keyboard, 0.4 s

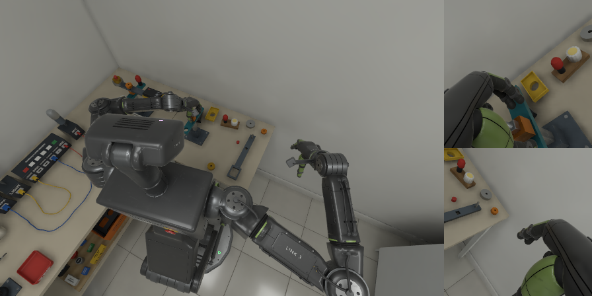R 287 712 332, 0 100 0, 2 0 100, 96, tips 15 -12 123, 23 106 124, 6 106 125, -10 40 66, -21 39 60. L -146 816 634, 1 100 1, -48 1 -88, 52, tips 15 -13 124, 23 -80 126, 6 -80 125, -10 -40 66, -22 -40 58. Base. Camera 1017, -1 88 48, 100 1 0

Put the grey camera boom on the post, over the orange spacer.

L> d47 f21 s23 i2 e16 j1 little 0 1 1
